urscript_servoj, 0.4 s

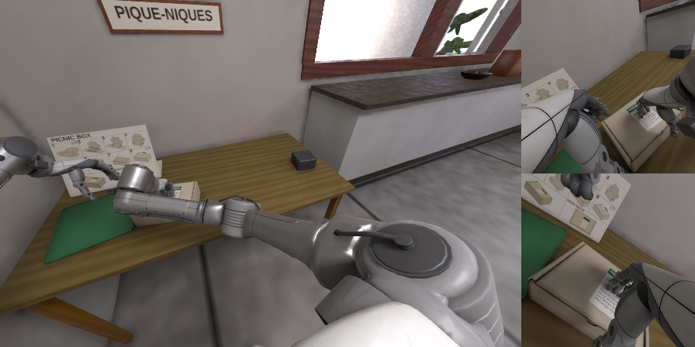R joints 59 3 -44 64 11 -92 74, 764 17 903, -6 2 -100, 91 -40 -6, 84, tips 11 1 134, 25 100 135, 7 103 135, -12 100 131. L joints 68 37 -39 63 85 -70 -4, 812 157 1030, -18 -25 -95, -78 63 -2, 87, tips 10 1 134, 25 -103 136, 6 -103 135, -11 -103 131. Torso joints 741. Base. Head -34 38. Camera 129 -46 1452, 65 -44 -62, -56 -83 0
servoj([1.0259, 0.0525, -0.7600, 1.1126, 0.1923, -1.6075, 1.2941]) # right
rq_move(47) # right
set_thumb([0.011, 0.001, 0.134]) # right
set_index([0.025, 0.100, 0.135]) # right
set_middle([0.007, 0.103, 0.135]) # right
set_ring([-0.012, 0.100, 0.131]) # right
servoj([1.1820, 0.6399, -0.6750, 1.1043, 1.4860, -1.2244, -0.0692]) # left
rq_move(40) # left
set_thumb([0.010, 0.001, 0.134]) # left
set_index([0.025, -0.103, 0.136]) # left
set_middle([0.006, -0.103, 0.135]) # left
set_ring([-0.011, -0.103, 0.131]) # left
set_torso([0.741])
set_base([0.000, 0.000, 0.0000])
set_head([-0.5892, 0.6676])

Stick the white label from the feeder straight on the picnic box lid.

servoj([0.9708, 0.0360, -0.7662, 1.2255, 0.1552, -1.6938, 1.3193]) # right
rq_move(57) # right
set_thumb([0.010, 0.002, 0.134]) # right
set_middle([0.006, 0.099, 0.135]) # right
servoj([1.1823, 0.6394, -0.6751, 1.1034, 1.4857, -1.2240, -0.0696]) # left
set_thumb([0.010, 0.000, 0.134]) # left
set_index([0.025, -0.103, 0.135]) # left
set_ring([-0.011, -0.104, 0.131]) # left
